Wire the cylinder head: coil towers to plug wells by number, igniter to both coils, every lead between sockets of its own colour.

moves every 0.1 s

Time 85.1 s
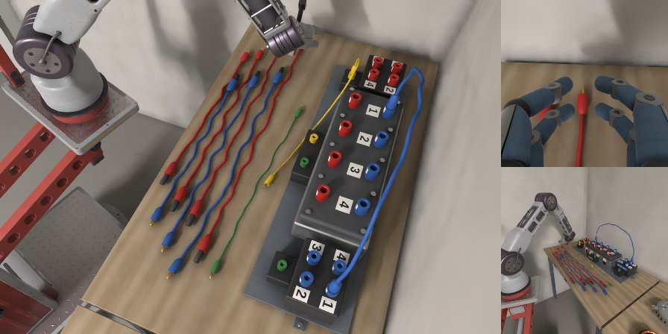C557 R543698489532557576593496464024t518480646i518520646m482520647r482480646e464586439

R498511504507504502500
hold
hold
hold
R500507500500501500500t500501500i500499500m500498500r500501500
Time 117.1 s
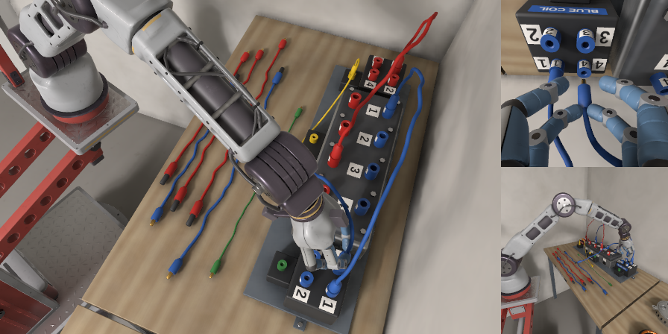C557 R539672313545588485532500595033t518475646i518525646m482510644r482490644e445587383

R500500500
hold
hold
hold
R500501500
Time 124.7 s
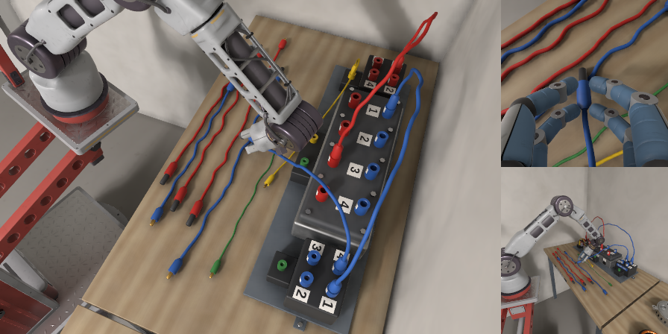C557 R507702399473582551588499548013t518485646i518514646m482514646r482486646e459589400

Rm500502501
hold
hold
hold
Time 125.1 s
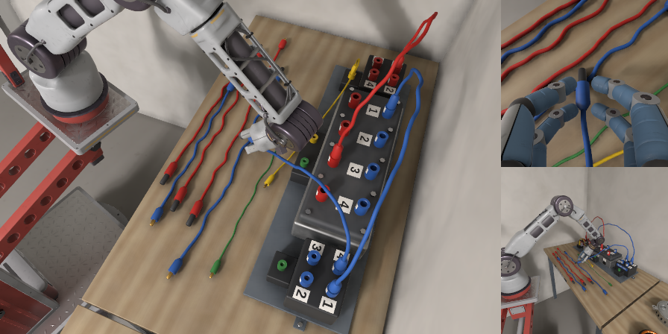C557 R507702399473582551588499548015t518484647i518516646m482516647r482484646e459589400

R500501498
R499502497
hold
hold
hold
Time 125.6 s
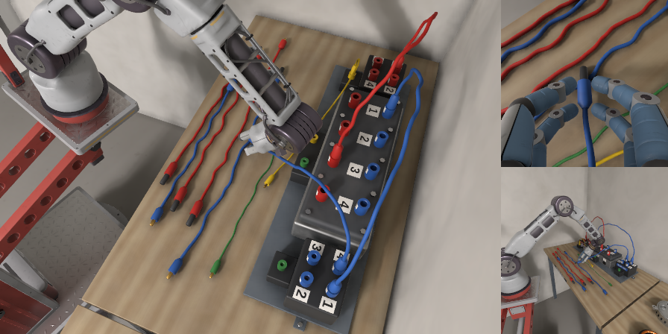C557 R506703399473582551588499548015t518484647i518516646m482516647r482484646e459590400

Rt500491500i500508500m500481491r500520491
Rm500480491
Rm500481490r500519490
Rm500481490r500519490
hold
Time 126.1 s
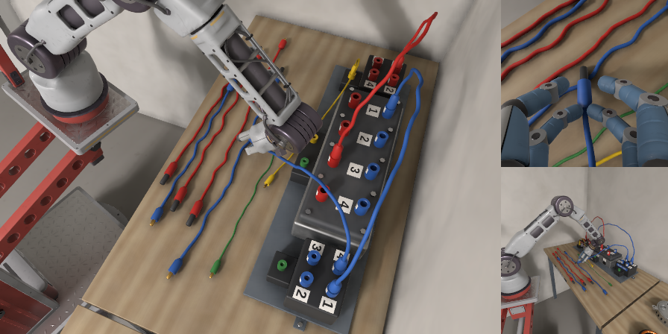C557 R506703399473582551588499548032t518475647i518524646m482510644r482490644e459590400

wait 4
R500497500
R500492500499499500500
R499480501497499496500
R499470501494498491500
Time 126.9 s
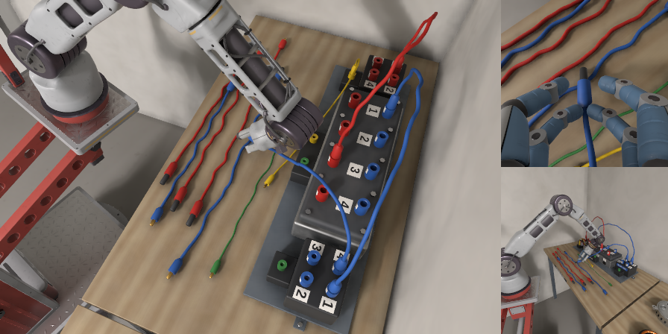C557 R506699399474583549587499549032t518475647i518524646m482510644r482490644e457587401

R503464494491497486500
R510466486490495485500
R516469478489495484500
R520474474489495484500
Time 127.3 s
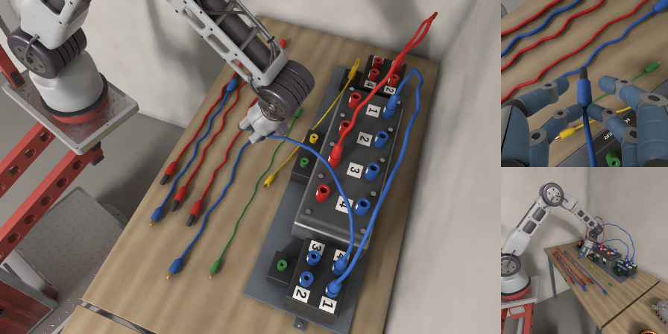C557 R510686393489593536583489554032t518475647i518524646m482510644r482490644e446575407

R522477471489494485500
R523479471489494485500
R523479471488493485500
R522479470488493485500
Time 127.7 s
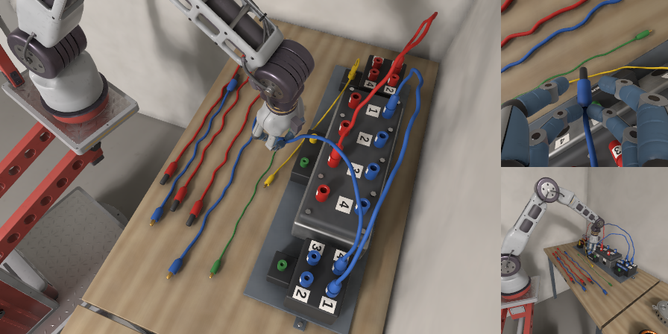C557 R519677381506598520575482564032t518475647i518524646m482510644r482490644e441571408

R523480470488493486500
R524481469487493486500
R525482470487492487500
R525482469487492487500
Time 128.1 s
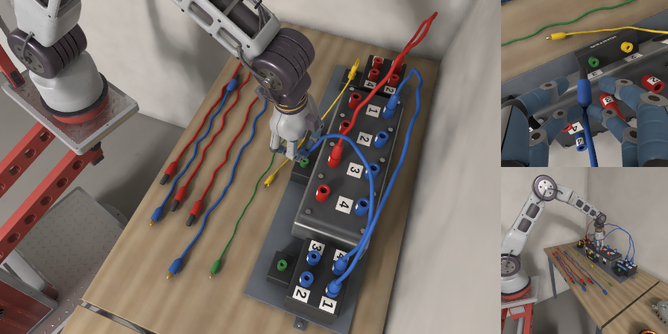C557 R529669368523597504564482574032t518475647i518524646m482510644r482490644e438570408

R526483469487491487500
R527484470486491488500
R529486470486491488500
R530488471486491489500
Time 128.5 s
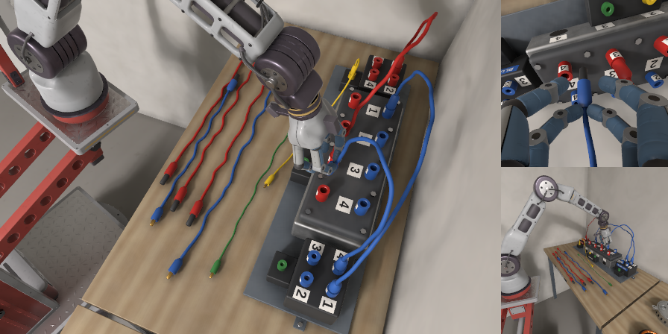C557 R540663355539592490551488585032t518475647i518524646m482510644r482490644e439571406

R531492471486492490500
R532495475487492491500
R526500482490494493500
R517501489493496495500
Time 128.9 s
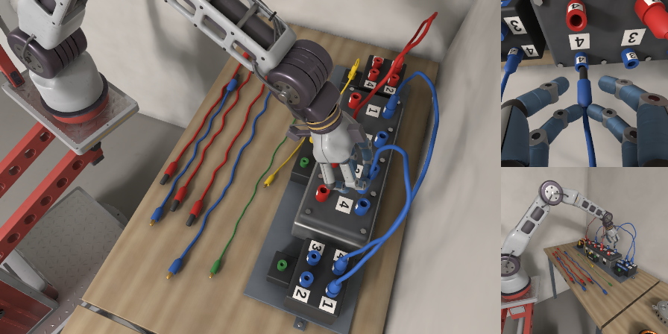C557 R552660344551584479541498591032t518475647i518524646m482510644r482490644e443575403

R508502495496498497500
hold
hold
hold
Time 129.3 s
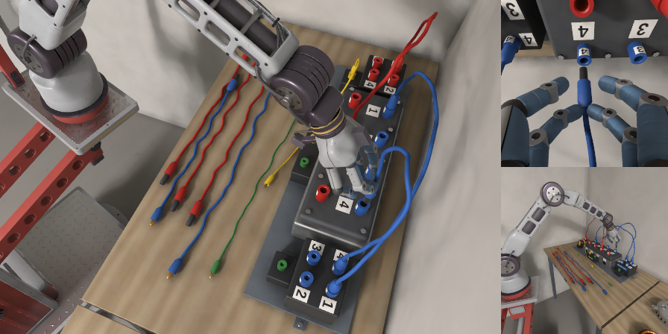C557 R554661342553582477539500592032t518475647i518524646m482510644r482490644e444576402

hold
R500501501501500500500
R500503501502500501500
R500505501
R500507500501500501500
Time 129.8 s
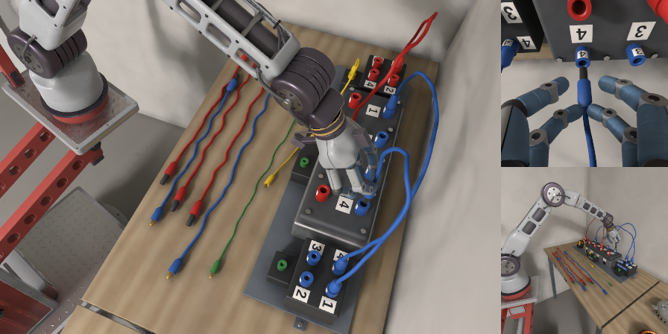C557 R554662343552582479539499592032t518475647i518524646m482510644r482490644e445576402

R500510500
R500512500
R500508500
hold
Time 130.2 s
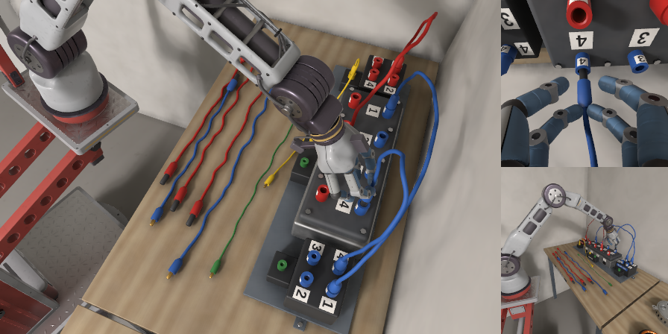C557 R554666343552583479539499592032t518475647i518524646m482510644r482490644e446577401

R500500500
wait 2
R500505500
R500510500
R500514500
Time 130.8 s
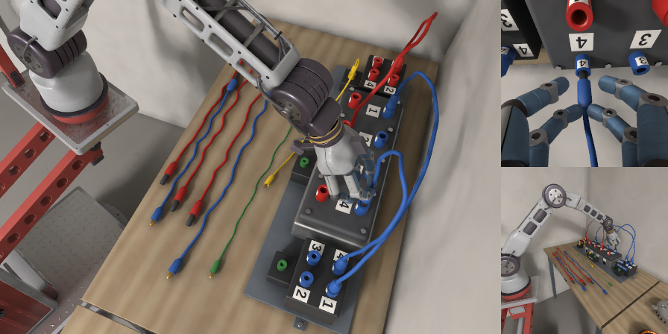C557 R554667343553582479539499592032t518475647i518524646m482510644r482490644e446578401

R499516500
R500517500
R500516501
R500520501
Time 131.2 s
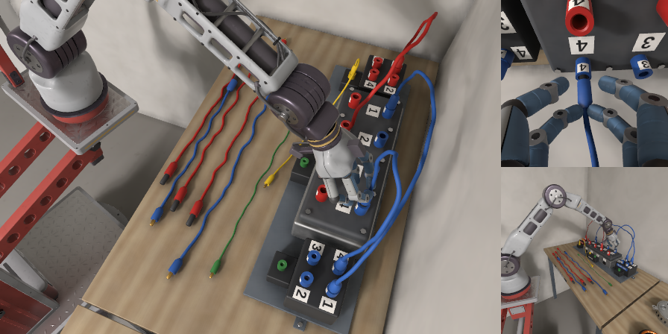C557 R554670343554581478539499592032t518475647i518524646m482511644r482491643e447578401

R499522501
R500519500
hold
R499508501
R499503501
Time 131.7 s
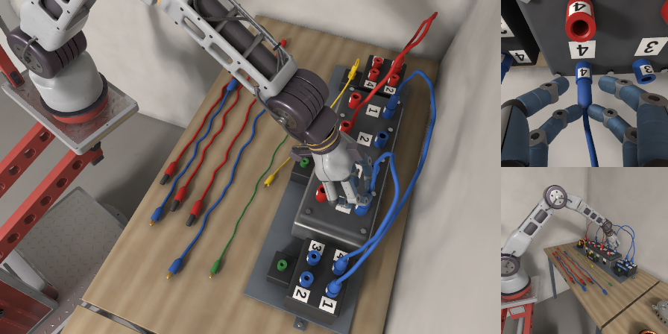C557 R554672342554582478539499592032t518475647i518524646m482511644r482490644e447579400

R499499501
R499497501
R499497501
hold
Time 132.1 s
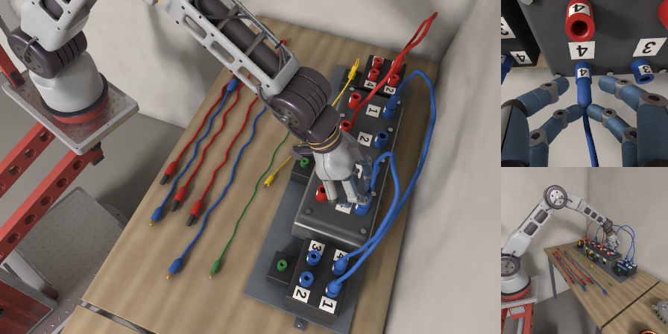C557 R554671343552583479539498592032t518475647i518524646m482510644r482490644e447579400

hold
Rt500503500i500497500m500505502r500494503
Rt500502500i500498500m500502502r500497502
R499498501t500506498i500492498m500496499r500504499
R498499501t500503500i500498500m500509501r500492501
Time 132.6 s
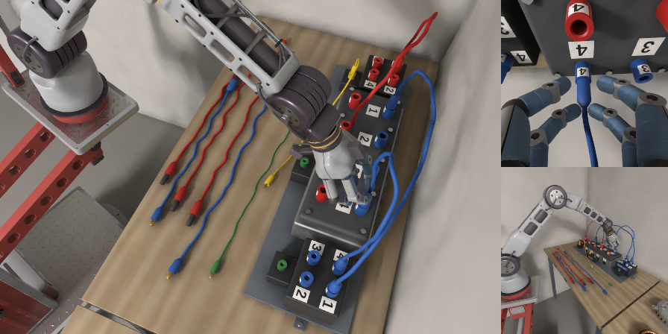C557 R554671343552583479539499592026t518478646i518521646m482511645r482489645e447579400

R494499502
R489498504r500491501
R481497506499498503500r500496501
R474495507497495507500
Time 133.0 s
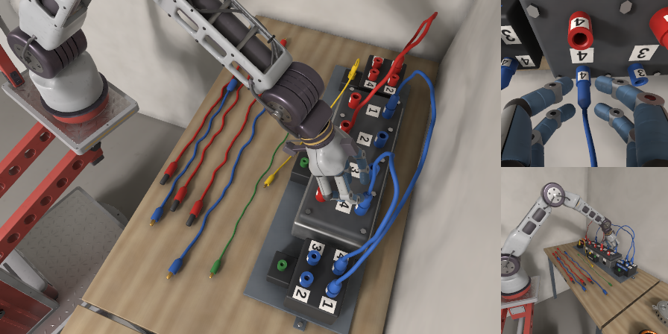C557 R550670344551583479538499592023t518480646i518520646m482520646r482480646e444576402

R468496505495492512500
R466500499494490515500
R466504494494489516500
R467507491494489516500
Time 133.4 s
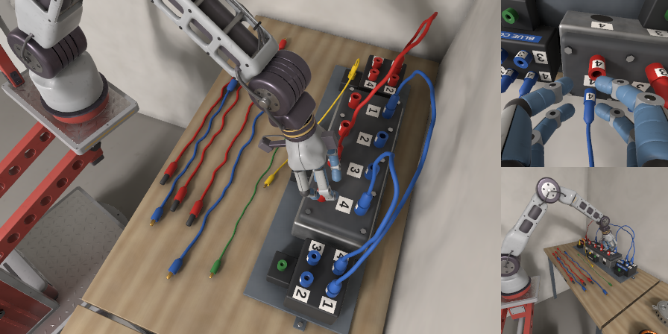C557 R536670345538590479525512596023t518480646i518520646m482520646r482480647e439572404

R468507490494489517500
R469507490494489517500
R468507490493489516500
R468507490493489516500
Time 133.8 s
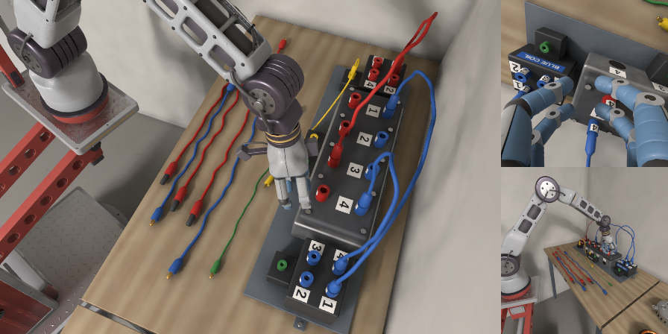C557 R522673342520595476506523597023t518480646i518520646m482520646r482480647e438571403

R469508489493489517500
R470508489494489517500
R470509490494489516500
R470508490493489516500
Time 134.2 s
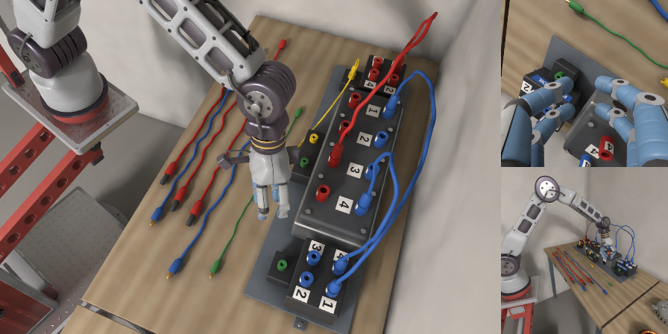C557 R509676338503596471484529594023t518480646i518520646m482520646r482480647e437571403

R470509490493489517500
R471509490493489517500
R471509490494489516500
R471509490494489516500
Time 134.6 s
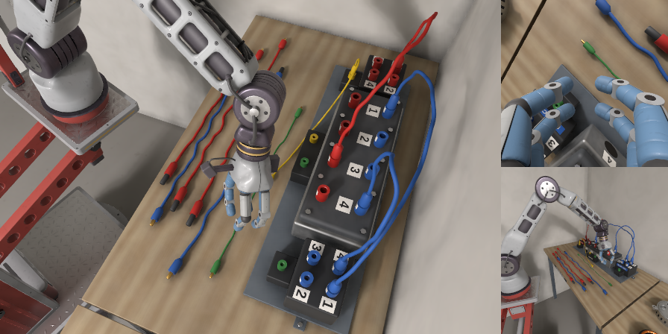C557 R496680334487591462463531587023t518480646i518520646m482520646r482480647e438571402

R470510490493489516500
R471511491493489516500
R472511491493489516500
R472512491493489517500
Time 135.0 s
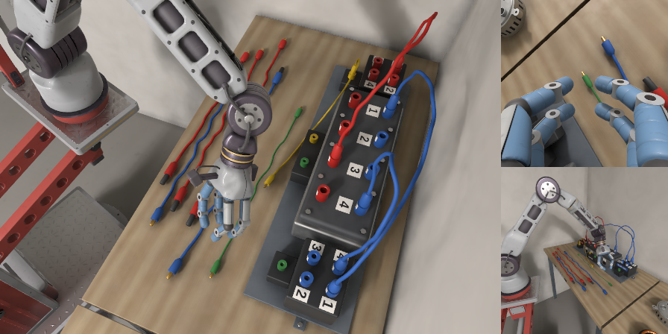C557 R484683330474583451443527577023t518480646i518520646m482520646r482480647e438572402

R472513491493489517500
R473514492493489516500
R474515492494489516500
R474517492494488516500
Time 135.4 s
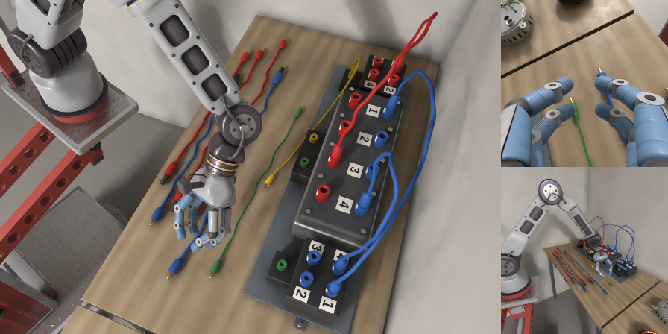C557 R473689327464572440426518565023t518480646i518520646m482520646r482480647e441574400

R475519493493489516500
R478523494493489516500
R485522496494490514500
R491518497496493510500
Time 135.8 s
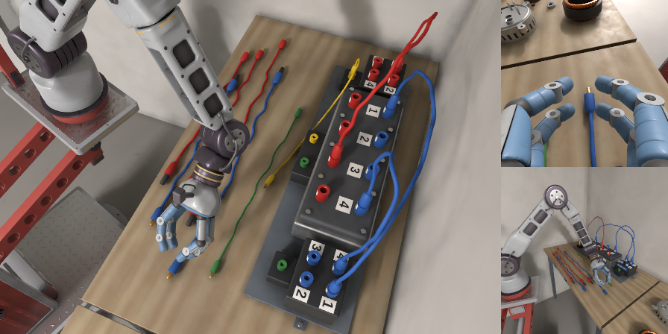C557 R463697324460558429414505552023t518480646i518520646m482520646r482480647e446580397

R496512499497496506500
hold
hold
hold
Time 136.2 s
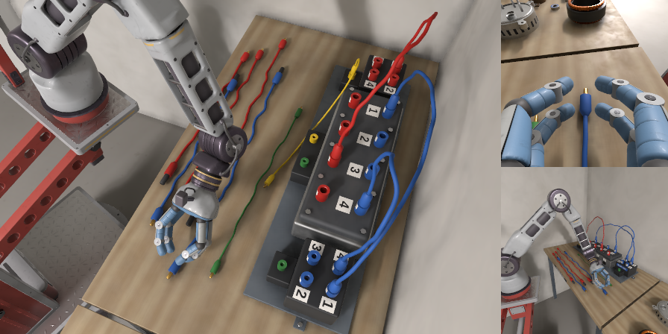C557 R462700324460554426413501548023t518480646i518520646m482520646r482480647e449582396

hold
R499506500500501500500t500501500i500499500m500499500r500502499
R499512501500502500500t500504500i500496500m500496500r500504499
R499517501500503500500t500509497i500487496m500487496r500514495
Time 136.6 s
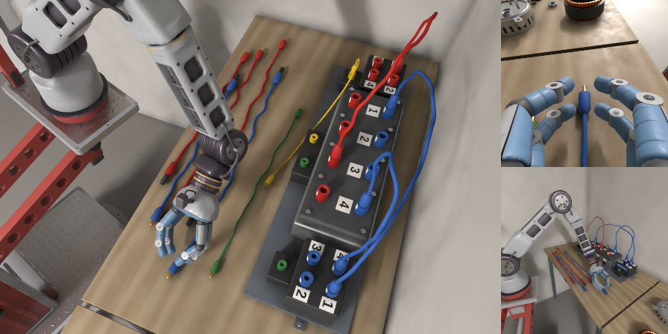C557 R462703324459554427413501550018t518483646i518518646m482518646r482482646e450584395

R500516500t500501500i500500501m500499500r500501500
R500512500t500499501i500500501m500500501r500499501
R500507500t500510497i500487495m500486495r500512496
R500503500t500500501i500501501m500501501r500499501
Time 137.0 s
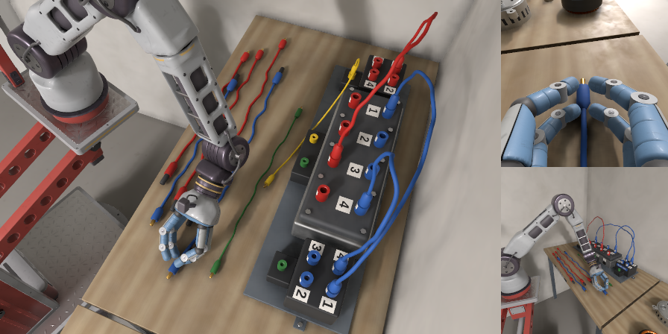C557 R462707324458554427414501551002t518490645i518509644m482510644r482490644e453588393

hold
Ri500508503m500507502r500494502
Rm500503501
Rt500499500
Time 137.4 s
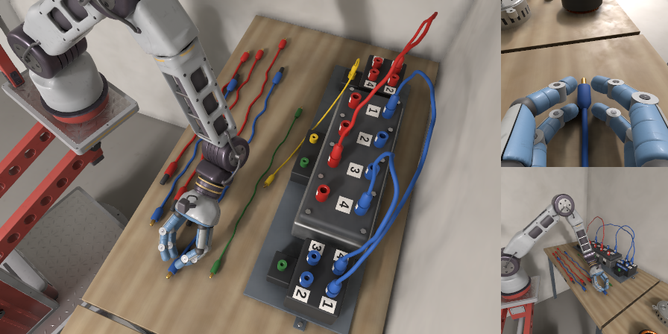C557 R462707324458554427414501551015t518485647i518516647m482516647r482484646e453588393

Rt500491500i500509500m500480491r500520491
Rr500520491
Rm500481490r500519490
Rm500481490r500519490
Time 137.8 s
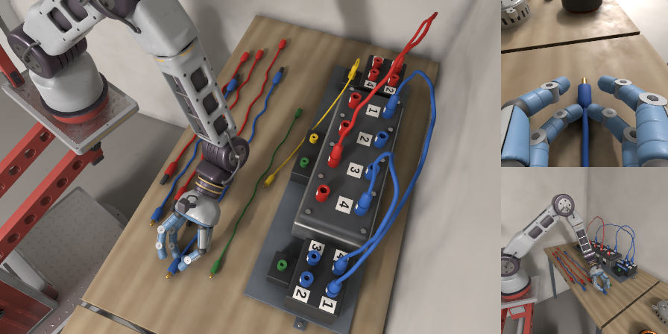C557 R462707324458554427414501551032t518476647i518524647m482510644r482490644e453588393

hold
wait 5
R500497500
R500492500501501499500
R499483500502501494500
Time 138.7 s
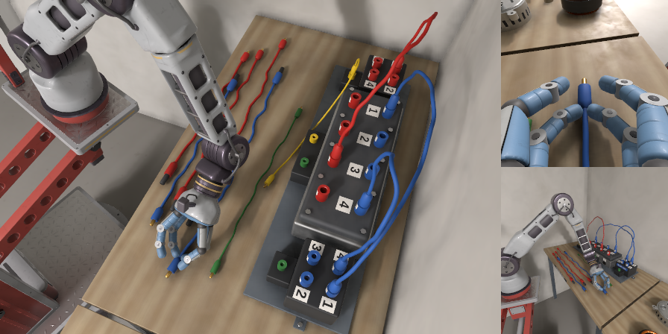C557 R462705324458555428414502552032t518476647i518524647m482510644r482490644e452587393

R498476499504501488500
R498473498506502483500
R501473497507503481500
R508476496507504481500
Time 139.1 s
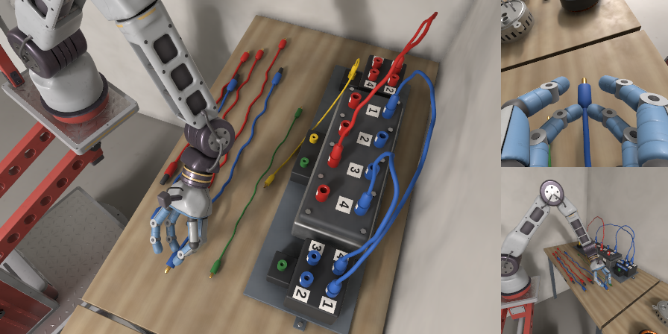C557 R462695323470569434418518555032t518476647i518524647m482510644r482490644e440575397

R514480495506504481500
R518484494507505481500
R519484493507506481500
R521485493507506481500
